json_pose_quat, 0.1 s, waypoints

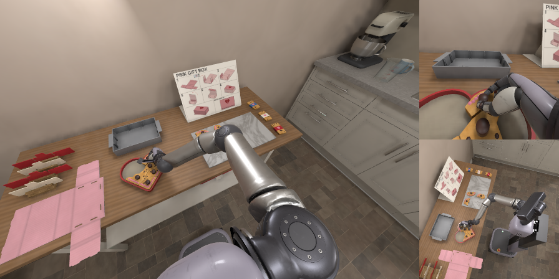R 590 97 34, 31 64 -70, 91 -42 1, 8, tips 14 25 105, 13 54 105, 6 37 57, -8 35 51. Base. Camera 120 -33 661, 56 -26 -79, -42 -91 0
{"arm": {"position": [0.590, 0.097, 0.034], "rotation": [0.204, -0.778, -0.496, -0.327], "gripper": 0.008, "thumb": [0.014, 0.025, 0.105], "index": [0.013, 0.054, 0.105], "middle": [0.006, 0.037, 0.057], "ring": [-0.008, 0.035, 0.051]}, "base": [0.000, 0.000, 0.000]}

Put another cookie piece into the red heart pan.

{"arm": {"position": [0.589, 0.096, 0.032], "rotation": [0.200, -0.781, -0.491, -0.330], "gripper": 0.014, "thumb": [0.014, 0.020, 0.105], "index": [0.013, 0.059, 0.105]}}
